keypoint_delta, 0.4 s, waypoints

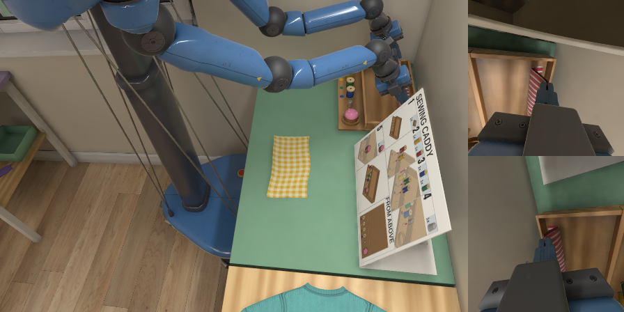R 418 918 862, 51 86 -7, -85 51 14, 2. L 451 917 1087, 51 86 -7, 85 -51 -13, 2. Base. Camera 1026, -12 79 60, 99 15 0

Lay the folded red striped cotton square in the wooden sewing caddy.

R458544506484510505490504504 L459544507483510501489503500 B501500500
